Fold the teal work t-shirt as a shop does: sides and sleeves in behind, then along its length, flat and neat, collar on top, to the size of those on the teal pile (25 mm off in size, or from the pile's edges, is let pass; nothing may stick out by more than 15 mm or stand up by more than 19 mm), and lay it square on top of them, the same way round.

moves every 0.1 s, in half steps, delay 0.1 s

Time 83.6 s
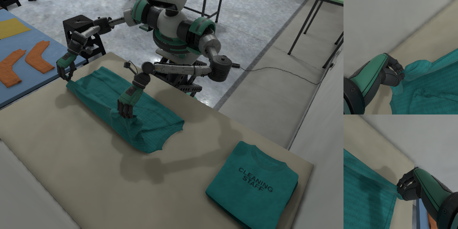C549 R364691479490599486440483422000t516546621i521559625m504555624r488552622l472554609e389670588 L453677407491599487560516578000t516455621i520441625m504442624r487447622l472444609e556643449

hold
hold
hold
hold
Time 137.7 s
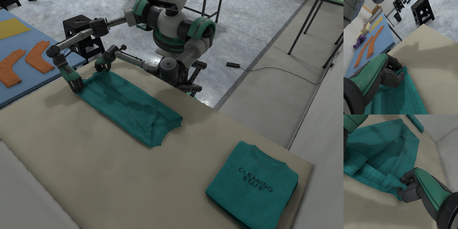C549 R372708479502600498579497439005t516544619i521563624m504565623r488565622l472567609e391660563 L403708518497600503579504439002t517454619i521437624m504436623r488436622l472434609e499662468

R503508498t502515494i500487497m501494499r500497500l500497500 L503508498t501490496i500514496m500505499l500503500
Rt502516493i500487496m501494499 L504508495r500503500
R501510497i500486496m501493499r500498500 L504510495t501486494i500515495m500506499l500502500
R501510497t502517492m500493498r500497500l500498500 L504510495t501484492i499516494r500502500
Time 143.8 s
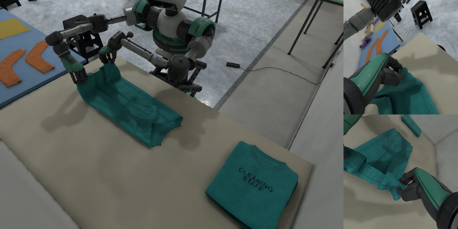C549 R387682467498600502579503439003t517544621i522563625m504562625r487557622l472558609e393650555 L417683507498600501579502439000t517454621i520438626m503440625r487445622l473444609e510651458

R525468481501502502500 L525468481
R529466478501502502500 L529466478501498502500
R529464476501502502500 L529464476502500503500
R531464474501502502500 L531462474502500503500
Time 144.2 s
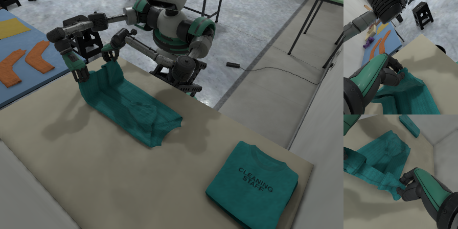C549 R392675463497600503578504438003t517544621i522563625m504562625r487557622l472558609e395646552 L423675503497600502580504440000t517454621i520438626m503440625r487445622l473444609e516649455

R535464474502502503500 L533462473503498501500e536486485
R536462471 L534464472503498501500e539484486
R536464471502502503500 L536464471502498503500
R536466471501502504500 L536466471
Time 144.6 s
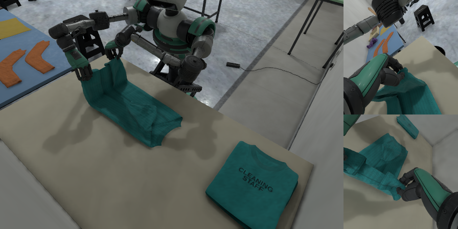C549 R399667457495600504577507437003t517544621i522563625m504562625r487557622l472558609e399641546 L430668497495600504581507441000t517454621i520438626m503440625r487445622l473444609e524647452

R536468471499502506500 L536468471501498502500l500501500
R536468471498502504500 L534468472501498502500
R534470472499502506500 L534470472502498503500
R533474473499502506500 L533474473501498502500
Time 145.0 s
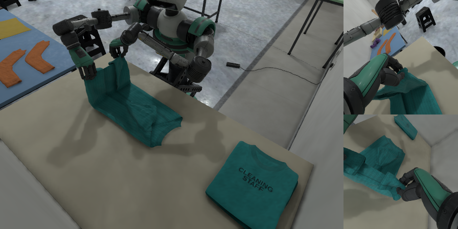C549 R407661451492600504576509436003t517544621i522563625m504562625r487557622l472558609e405636540 L437661491492600505581509442000t517454621i520438626m503440625r487445622l472444609e532646450

R532476476499502506500 L531478474503498501500
R529478478498502504500 L526480478503498501500
R524482482498502504500 L523484480501498502500
R520486484498500504500 L519488482
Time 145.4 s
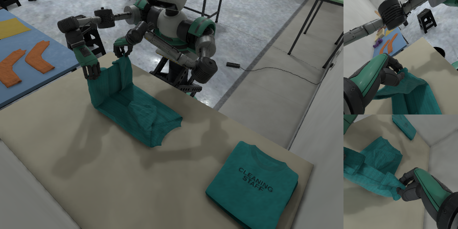C549 R414656446488599504575511434003t517544621i522563625m504562625r487557622l472558609e411633535 L444656485491599506582511444000t517454621i520438626m503440625r487445622l472445609e539646449

R516488487498500504500 L517488486
R510494493 Lm501509496
R503498498
L501500502500498500500
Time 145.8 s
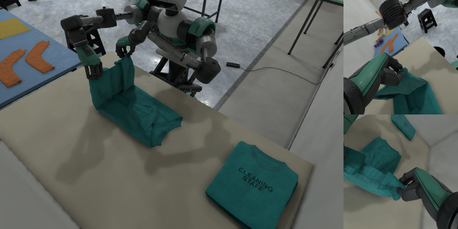C549 R416654443486599503574512434003t517544621i522563625m504562625r487557622l472558609e414631533 L447654483490599506582511444000t517454621i520438626m503440625r487445622l472445609e542646448

hold
hold
L500498500
hold
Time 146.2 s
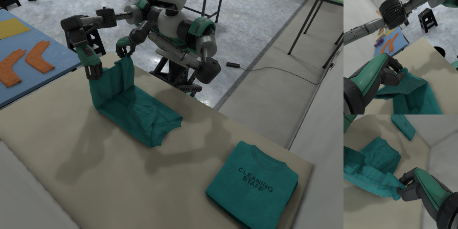C549 R416654443486599503574512434003t517544621i522563625m504562625r487557622l472558609e414631533 L447654483490599506583512445000t517454621i520438626m504440625r487445622l472445609e543646448

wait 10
R498498501
R498498504 L498500504
R496498508500502500500 L494500506501502502500 B501502502
R491500511e484496513 L492498510 B501503504
